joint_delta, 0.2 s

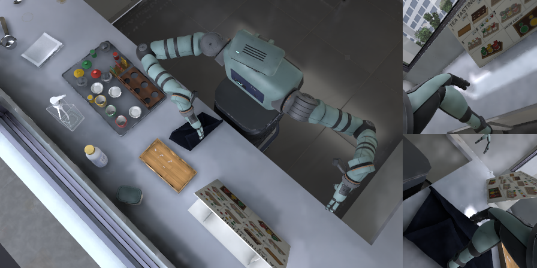R joints 69 63 -55 134 96 -69 28, 381 -66 29, 0 0 -100, 24 97 0, 81, tips 13 -10 103, 18 89 104, 3 90 105. L joints -35 57 80 124 118 -109 48, 253 563 145, 0 -1 -100, -94 -34 0, 81, tips 13 10 103, 18 -89 104, 3 -89 105. Torso joints 170. Base. Camera 781 306 1479, -26 -22 -94, -68 73 2

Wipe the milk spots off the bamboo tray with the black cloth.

R485496495498479506494500t500500500i500500500m500500500 B500500500
